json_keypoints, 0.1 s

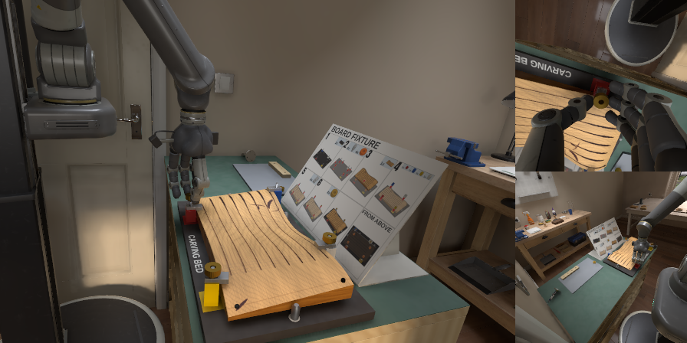R 305 -298 99, 0 0 -100, -7 100 0, 25, tips 0 -25 175, 30 22 177, 0 23 178, -30 19 177. Base. Camera 71 -995 407, 49 81 -32, 87 -49 9
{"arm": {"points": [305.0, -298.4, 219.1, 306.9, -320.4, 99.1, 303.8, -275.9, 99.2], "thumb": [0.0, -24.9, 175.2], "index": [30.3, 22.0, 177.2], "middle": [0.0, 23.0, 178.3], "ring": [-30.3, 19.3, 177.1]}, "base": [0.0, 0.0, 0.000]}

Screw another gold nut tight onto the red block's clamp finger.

{"arm": {"points": [305.6, -298.4, 214.4, 307.0, -313.0, 94.4, 304.9, -283.4, 94.4], "thumb": [0.0, -22.5, 174.6], "index": [30.3, 22.4, 177.4], "middle": [0.0, 19.0, 177.3], "ring": [-30.3, 18.6, 176.9]}, "base": [0.1, -0.1, 0.000]}
